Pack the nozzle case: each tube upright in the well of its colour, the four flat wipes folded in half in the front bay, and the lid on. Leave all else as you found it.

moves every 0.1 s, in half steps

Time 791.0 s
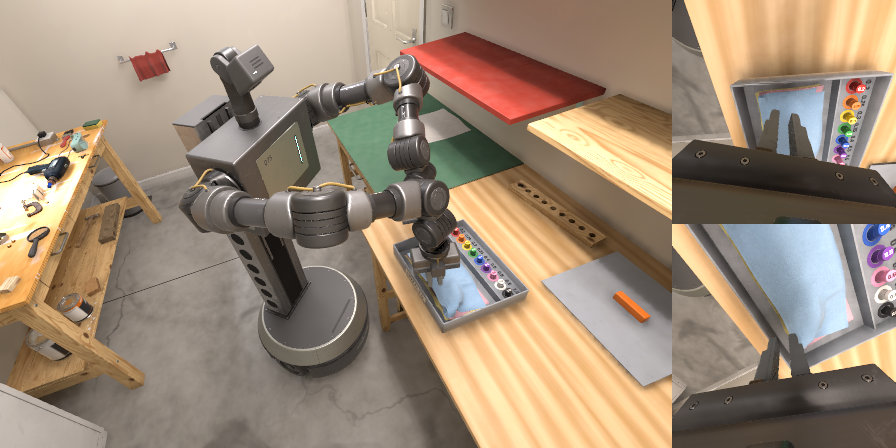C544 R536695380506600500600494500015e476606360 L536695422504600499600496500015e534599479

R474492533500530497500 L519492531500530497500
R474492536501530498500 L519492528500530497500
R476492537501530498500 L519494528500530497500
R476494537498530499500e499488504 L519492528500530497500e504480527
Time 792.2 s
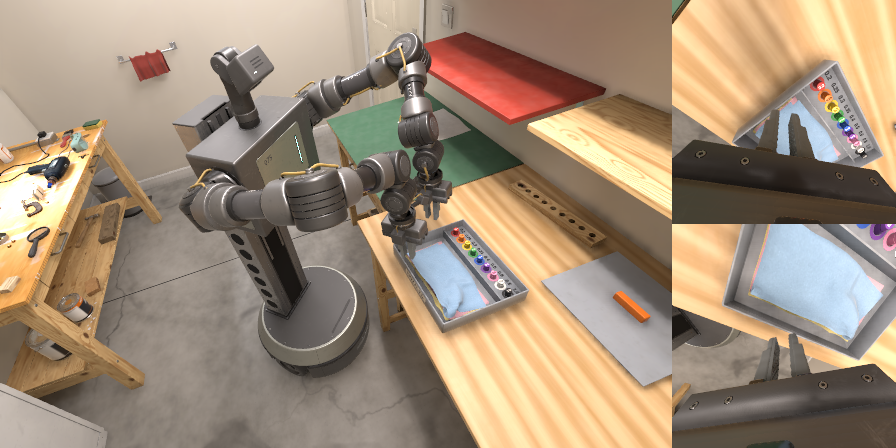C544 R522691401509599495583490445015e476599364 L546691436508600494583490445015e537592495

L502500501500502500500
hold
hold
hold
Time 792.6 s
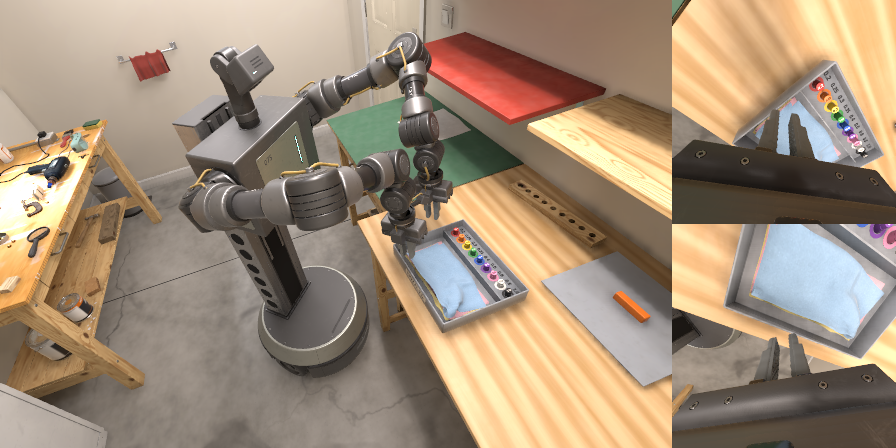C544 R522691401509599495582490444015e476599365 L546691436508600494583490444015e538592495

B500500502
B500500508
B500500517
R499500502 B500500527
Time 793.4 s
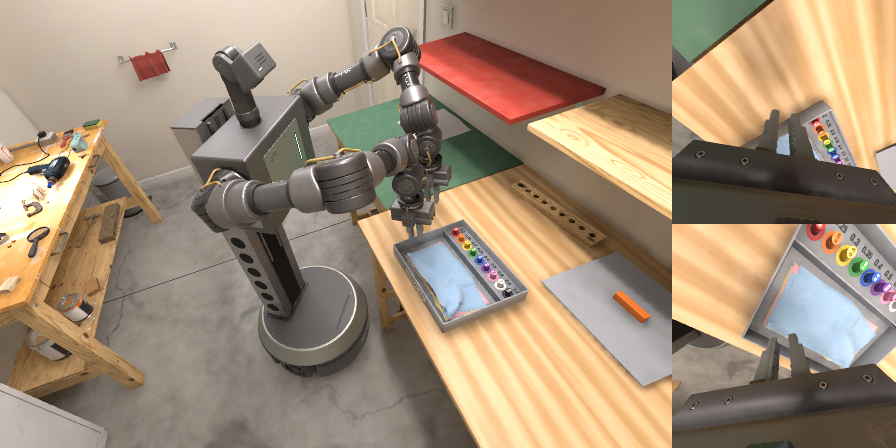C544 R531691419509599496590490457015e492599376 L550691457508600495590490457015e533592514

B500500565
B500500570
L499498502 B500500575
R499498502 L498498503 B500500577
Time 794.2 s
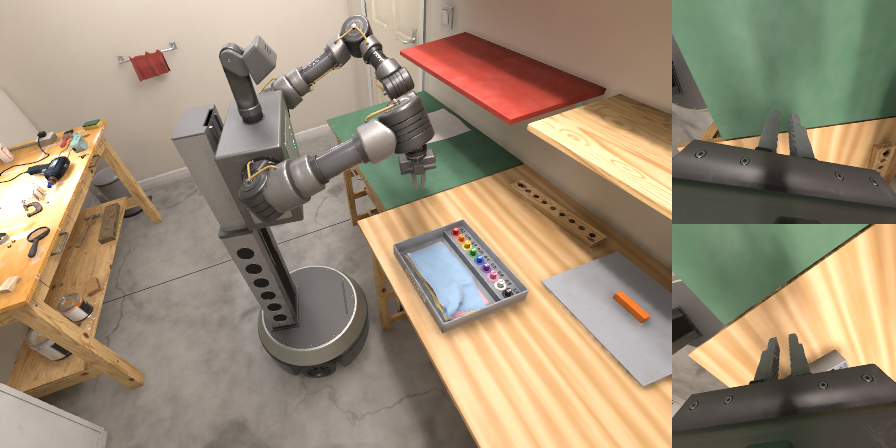C544 R543691473510599500599490497015e526599421 L544691516510600499600490498015e502592564

B500500581
B500500579
B500500573
B500500569
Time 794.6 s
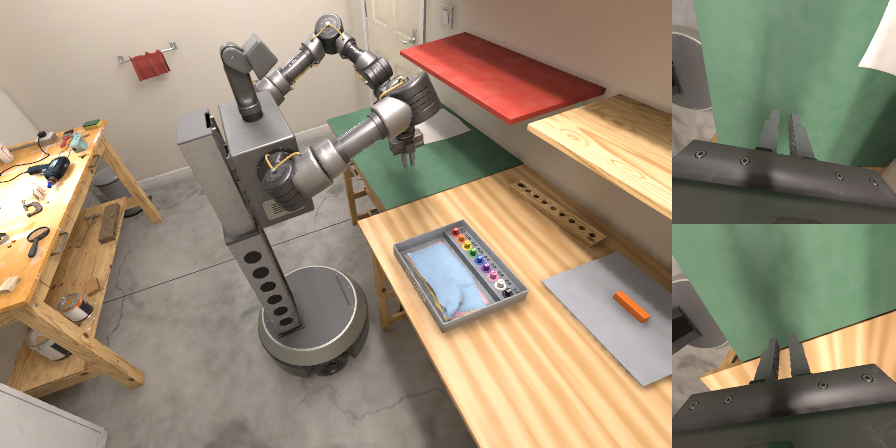C544 R538691508510599503597490524015e535599450 L528691550510600502597490524015e478592582

B500500564
B500500558
B500500551
L501500498 B500500542
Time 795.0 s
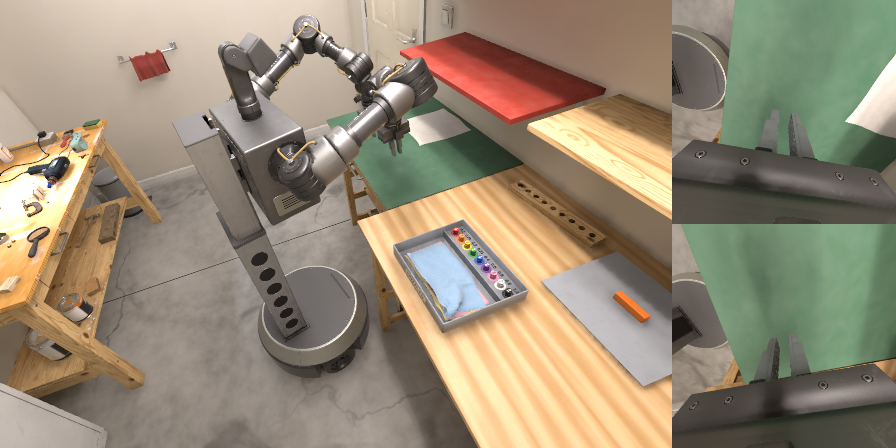C544 R529691530509599504591490541015e537599472 L512691569509600503591490541015e458592593

R502500497 B500500534
B500500525
B500500517
R500500497 L502500497 B500500508
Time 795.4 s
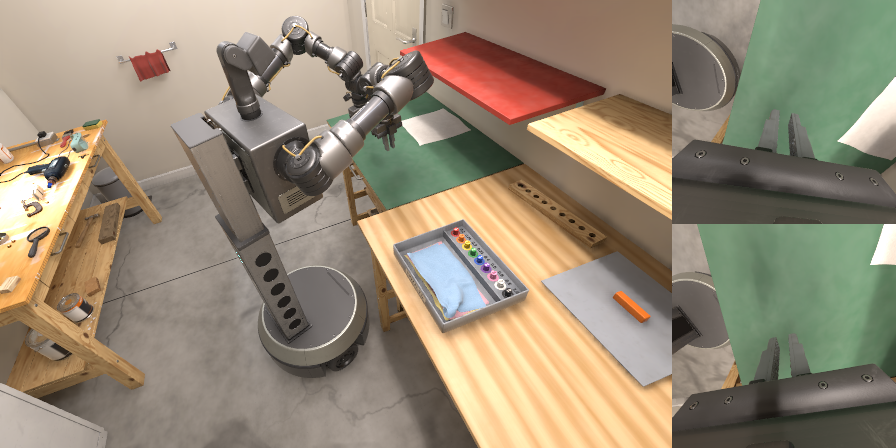C544 R525691540509599505587490548015e537599482 L504691577509600504587490548015e448592596

hold
hold
R501498498
hold
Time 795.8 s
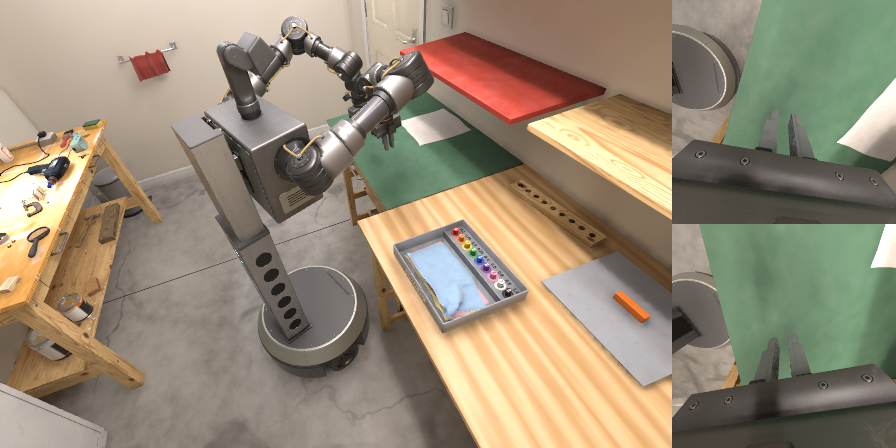C544 R524691540509599505587490548015e537599482 L504691577509600504587490548015e448592596

hold
hold
hold
R505502504501500498500 L506502505501500498500
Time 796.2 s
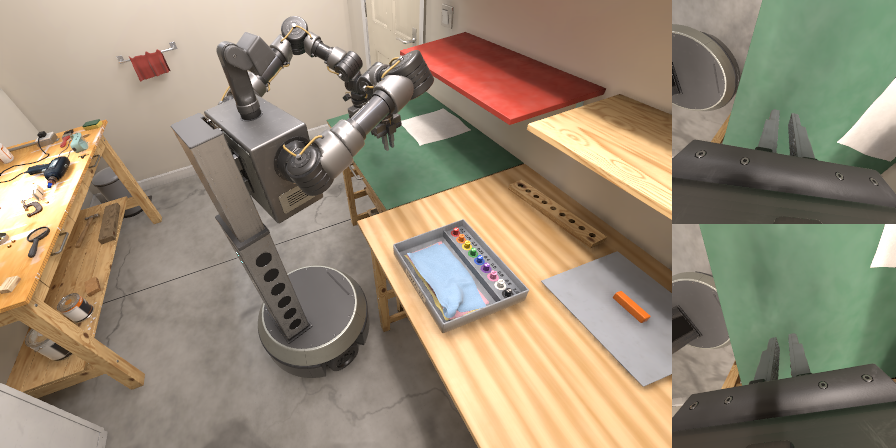C544 R525691540509599505587490548015e537599482 L504691577509600504587490548015e448592596

R510504513502498497500 L513504513502500497500
R520508526503496492500 L524508524503502492500
R530512536506494489500 L537512537506504489500
R536514544507492488500 L545516546507504488500
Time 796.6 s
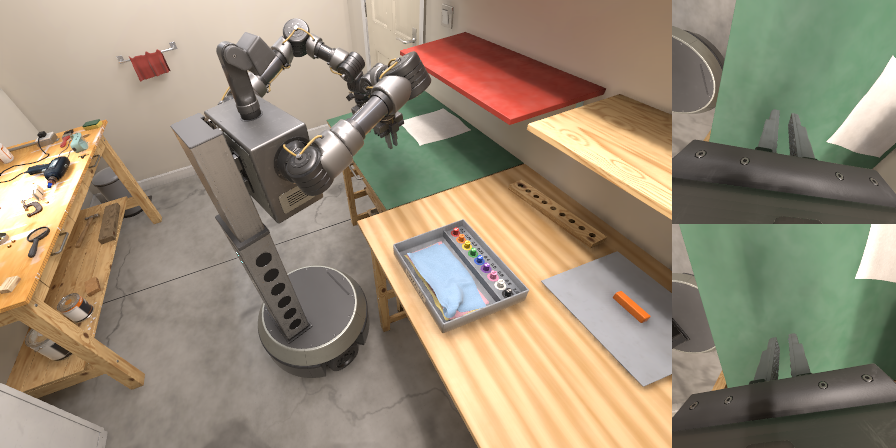C544 R529693546514599509585483551015e535600485 L510693583515599507587484546015e449594597

R543516549508490486500 L553516550507502485500
R544518550510490485500 L554516551508502483500
R543518552510492485500 L555518554508504483500e506538512
R545518553510490485500 L555516554508504483500e506540512
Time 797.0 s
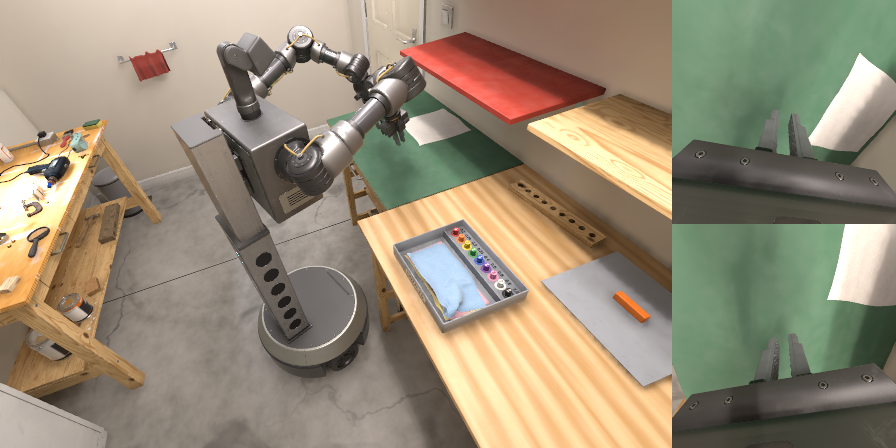C544 R539697557524596516579471555015e533605490 L522697594526596512586472543015e450600598

R545516553511490486500 L555518554508504483500
R543516552511490486500e489520520 L555518554508504483500
R544518550511492486500e489520517 L554516551508504483500
R544516550512492484500 L553516552508504483500e505546509
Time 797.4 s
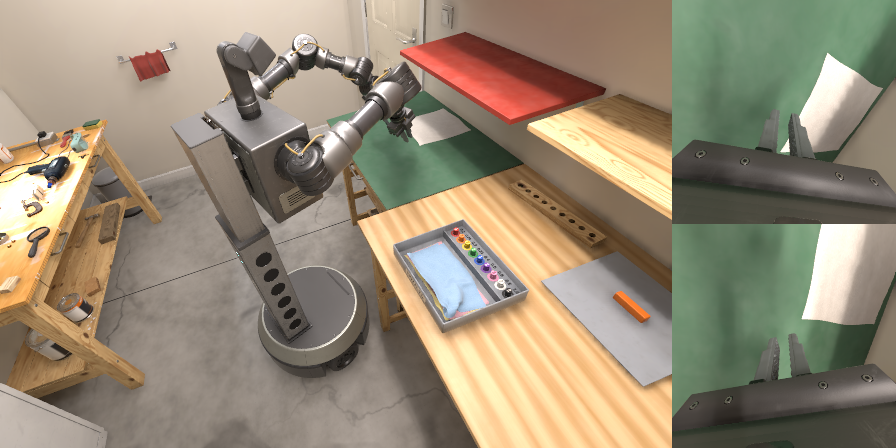C544 R548700568532591525571459557015e530609495 L534700606537591516583460539015e452608599

R543516552514490486500 L553518552508504483500e505554509
R542518554513490487500 L555518554508502483500e509550502
R545518553513490487500e497550513 L556518552508502483500e515542494
R544522550512490489500e498558512 L553522550507504485500e515546491
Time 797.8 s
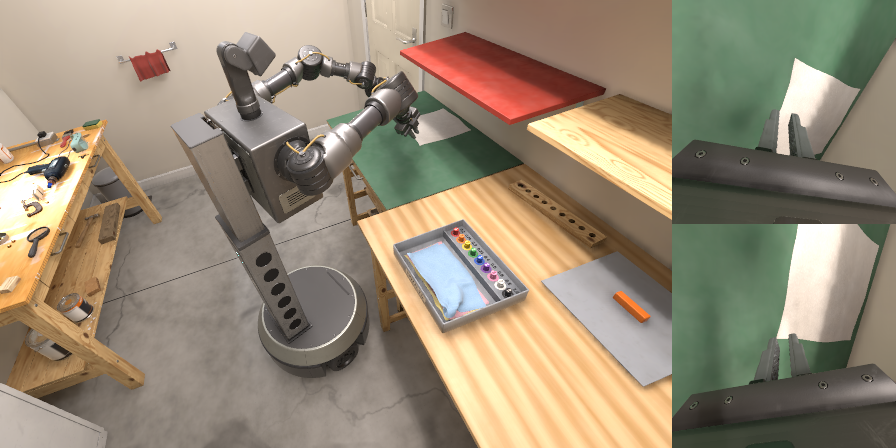C544 R558704579538585536562448558015e529617498 L545704617547586520579449534015e455619599

R541528548510492490500e494562513 L549526547506504487500e513560490
R535530543507492491500e488560516 L542530541504504488500
R528530535506494492500 L534530532502502491500
R522524527505496497500 L527524524502502494500
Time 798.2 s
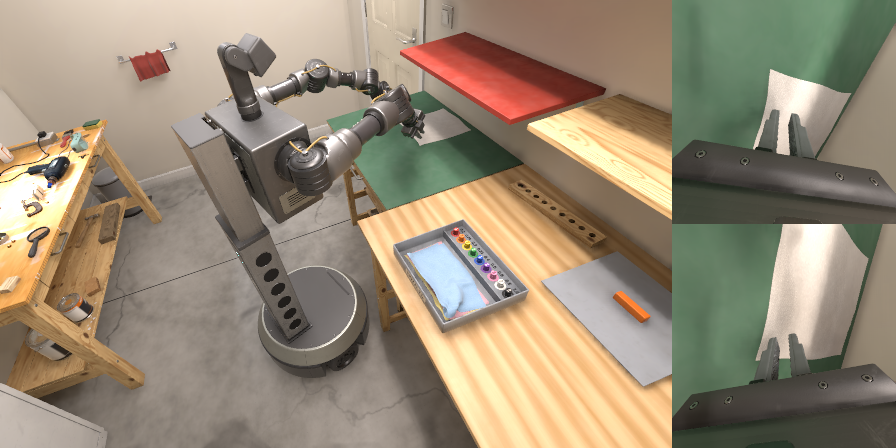C544 R565711588541581542556442559015e526630502 L554711625554582521576443531015e459631596

R517520521504496498500 L520518516502502494500
R511514512 L513514510
R505508509501498498500 L508508506501500498500
L505502504
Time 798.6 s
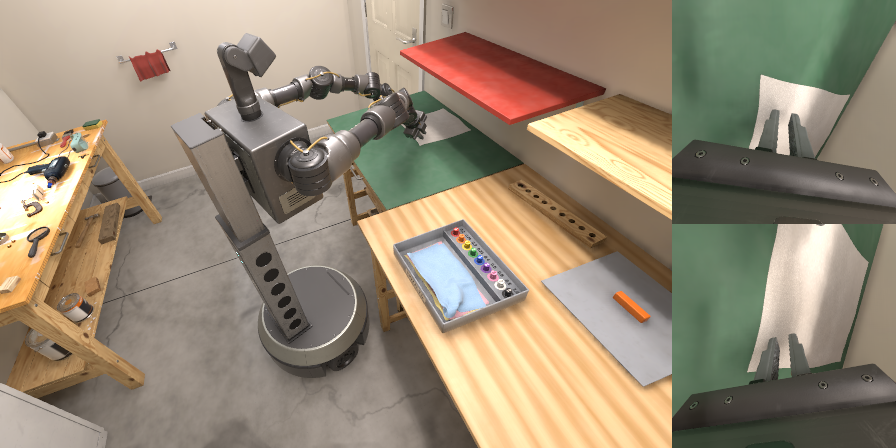C544 R567713590541580543555441559015e523635504 L556713628555580521575441530015e461637592

hold
R500500500
R500500500
hold
R500500500 L500502500
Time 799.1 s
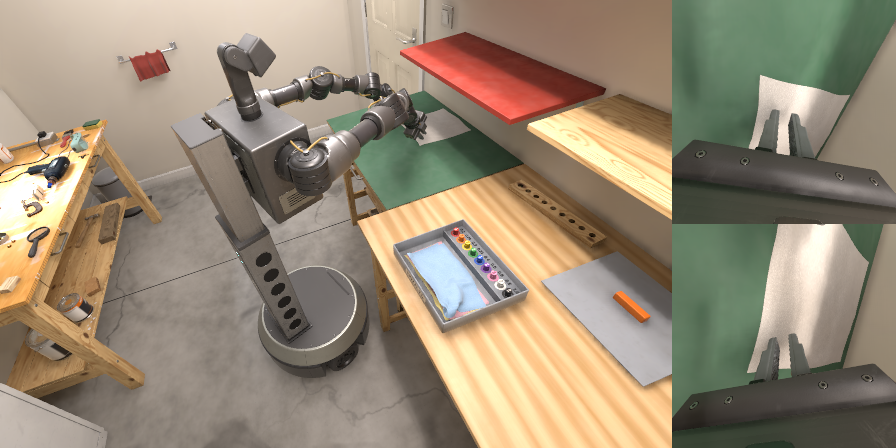C544 R567713590541580544555440559015e523635504 L556713628555580521575441530015e462637592

R500502500 L500502500
L500504500
R498504499 L500504500
L498504499
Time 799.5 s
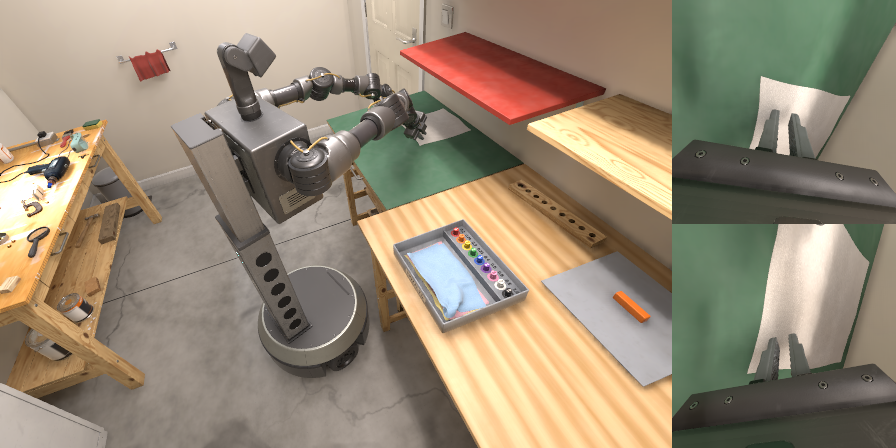C544 R567714590541580544555440559015e523636504 L556714628555580521575441530015e462638592

R500504500 L498504499
L500504500
hold
hold
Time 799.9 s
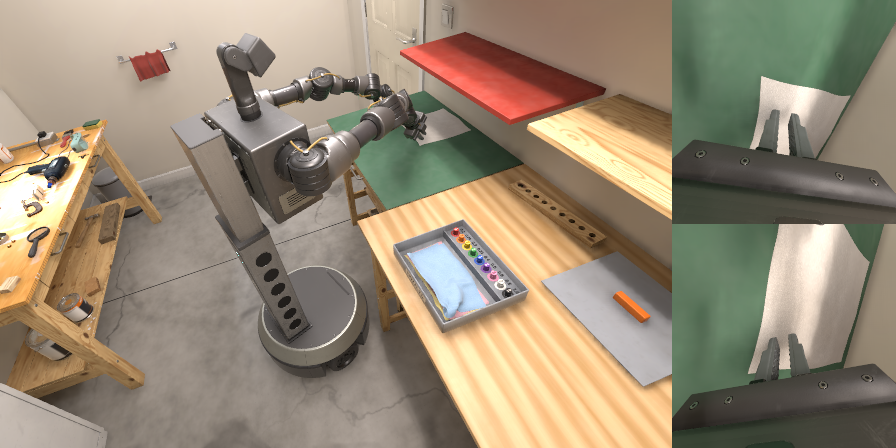C544 R567714590541580544555440559015e523636504 L556714628556580521574440530014e462638592

R498504499 L498504499
R495504496 L495504496
R489502494 L488504493499500502500
R480504489498500503500 L479504488498500503500
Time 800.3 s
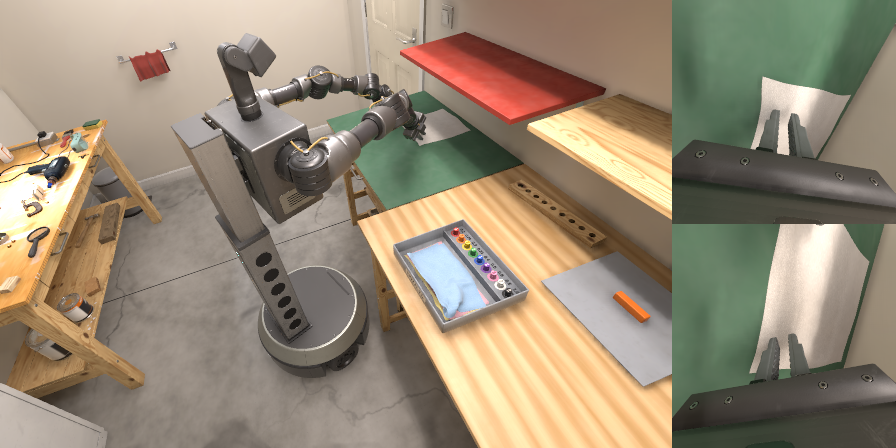C544 R566714590541580544555440559014e524635504 L555714627556580521575441530014e460637594

R470504484496502505500 L471504485498500506500
R462504480496502505500 L465504480498500506500
R457504476495500503500 L457504476497500508500
R453504473493500505500 L450506473497500508500
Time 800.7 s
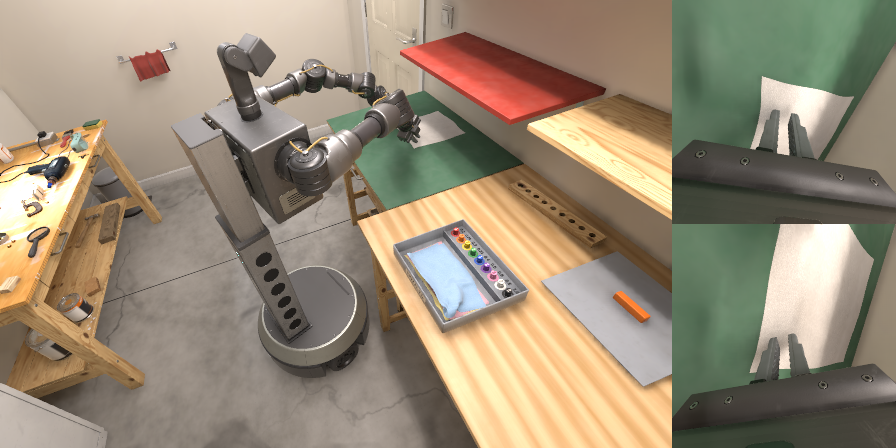C544 R558714585539582541556443560014e527632501 L548714623552583520577444531014e455632600

R448504472494502508500 L448504472497500508500
R448504472494502508500 L447504470495500509500
R450504470493502505500 L448506472495500509500
R450504470493502505500 L448506472497500508500
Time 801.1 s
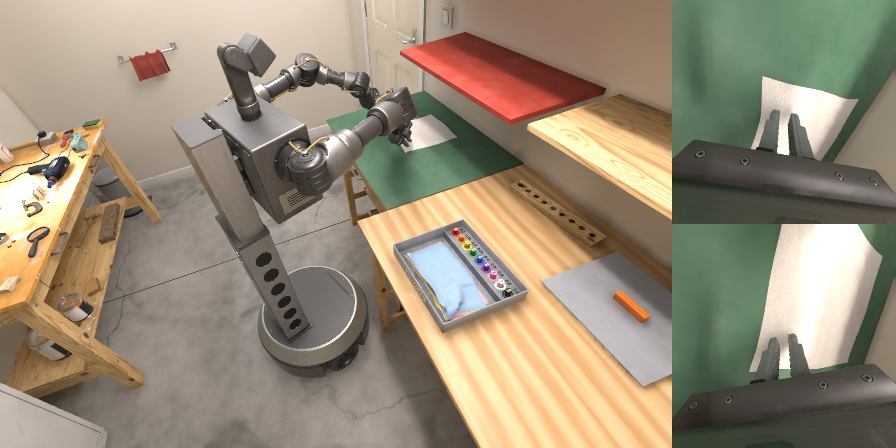C544 R548714580537585538559447561014e529629499 L537714617548585519579448532014e449627606

R448504472493502505500 L448504472497500508500
R448504472494502508500 L448504472495502509500
R448504472494502508500 L448504472495502509500
R450504470493502505500 L448504472497500508500
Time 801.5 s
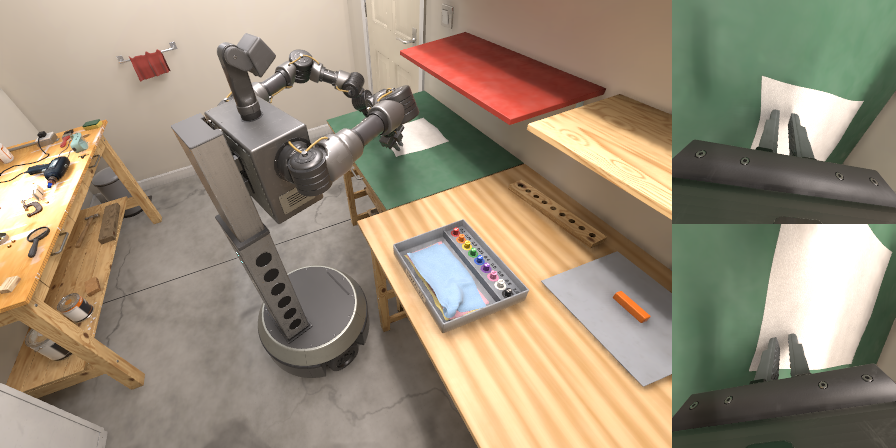C544 R538714574534588534562452562014e530627498 L527715611544588517582453533014e443624611

R448504472493502505500 L447506470497500508500
R448504472494502508500 L446504472497500508500
R448504472494502508500 L447504470495500509500
R450504470493502505500 L448504472495500509500
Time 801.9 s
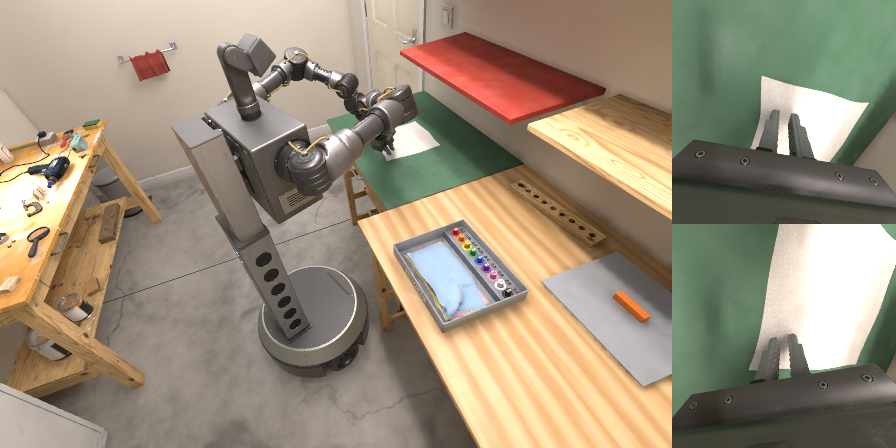C544 R527715568531590530565457562014e530627498 L516715605540590515584457534014e438622614

R447504470493502505500 L450504470498500509500
R447504470495502506500 L448504472498500509500
R448504472494502508500 L448504472497500508500
R450504470494502508500 L448504472497500508500
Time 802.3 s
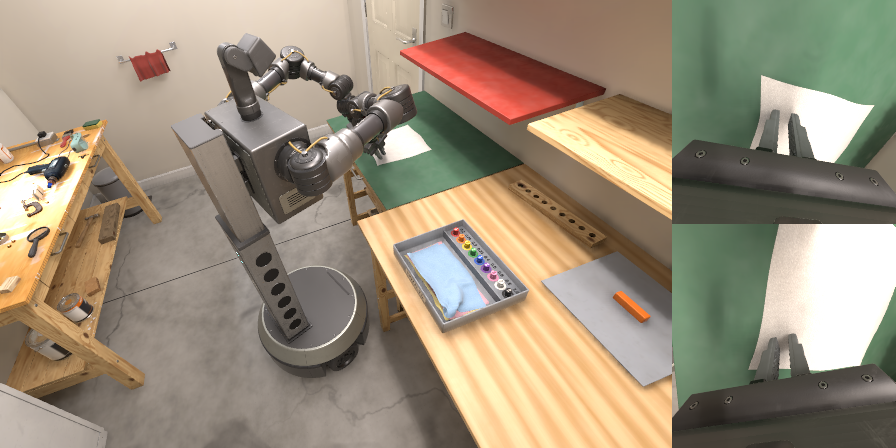C544 R517715562528592527567461563015e529626499 L506715599536592514586462534014e435621616

R450504473493502505500 L449504475497500508500
R453504473493502505500 L452504474497500508500
R457504476 L459504478497500508500
R467504481496500505500 L467504481
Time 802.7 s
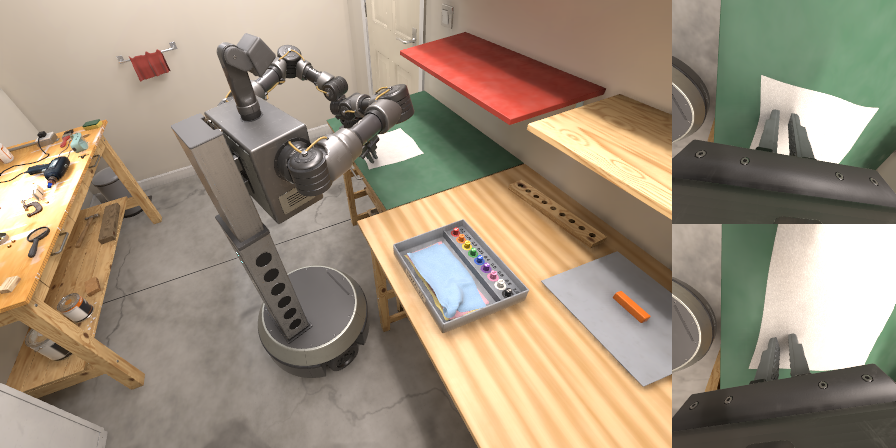C544 R508715557526594524569465563014e528627500 L497715595532594512587466535014e432620618

R476504486 L474504487498500506500
R483504489498502503500 L482504491
R489504494 L489504494
hold
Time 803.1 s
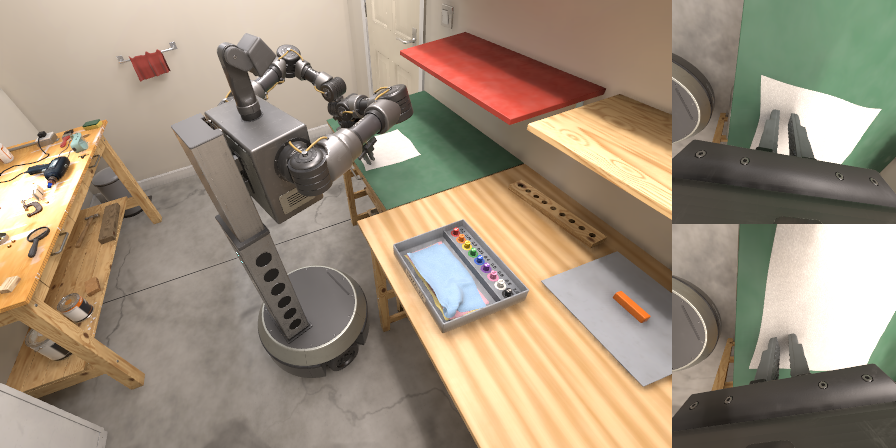C544 R505715556525594523570467563014e527627501 L494715593530595512588467535014e431620618

hold
hold
R498494499498500503500e501490498 L498500499
R501486498496500505500e497472500 L498494499499500502500
R510480500496506505500e500462497 L503486500498500503500
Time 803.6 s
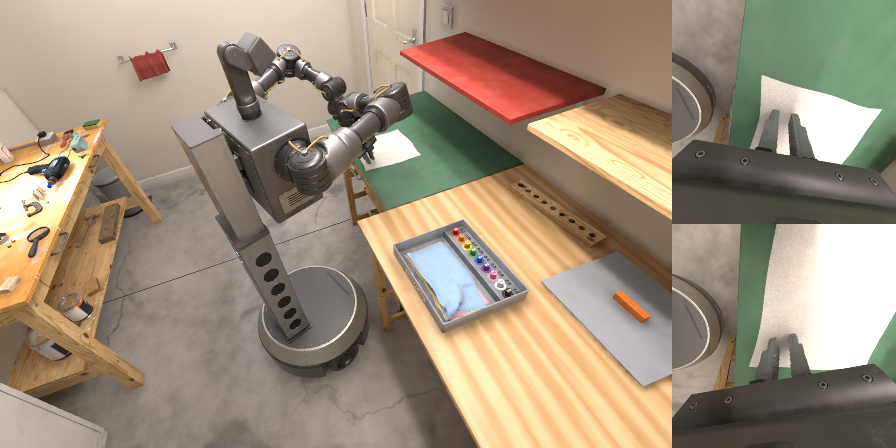C544 R505714556523595521570469564015e527624501 L494715593530595511588468535015e431619618

R514480501495510506500e496458499 L506478502498500506500
R520484501495516506500e494464501 L513478503497502508500
R520492501497518508500e500482497 L516488505498502509500
R522494502497520508500 L519492508498504509500
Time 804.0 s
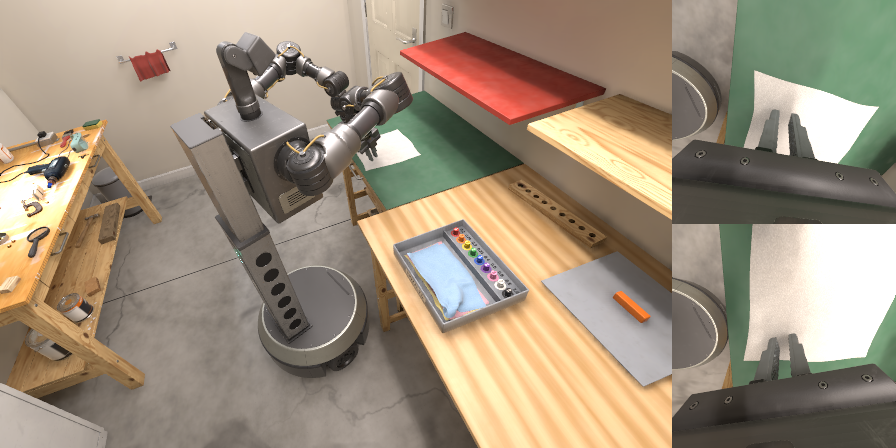C544 R509711556521597516578474557015e526618501 L496711594525596509590473535015e433616616

R521496499495520509500 L521494506497504508500
R520494498497520508500 L522494507497504508500
R520494501497520508500 L521494506498504509500
R520496501495520506500e497490500 L521494506498504509500
